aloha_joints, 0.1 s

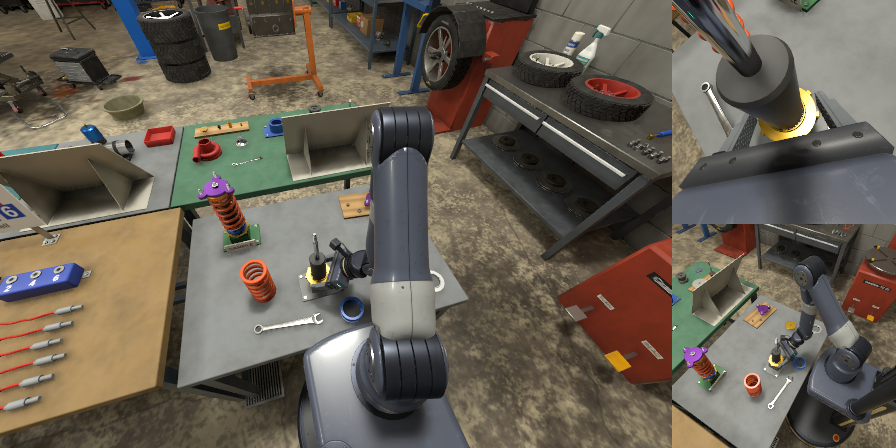R joints 13 56 126 109 48 -2, 383 85 80, 38 64 -67, 86 -51 0, 87. Torso joints 523. Base. Head -16 52. Camera 14 133 802, 60 -17 -79, -27 -96 0
[0.234, 0.977, 2.193, 1.895, 0.840, -0.043, 0.79, 0.523, 0.000, 0.000, 0.000, -0.272, 0.902]

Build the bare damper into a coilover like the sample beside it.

[0.234, 0.976, 2.190, 1.886, 0.839, -0.038, 0.92, 0.523, 0.000, 0.000, 0.000, -0.273, 0.902]
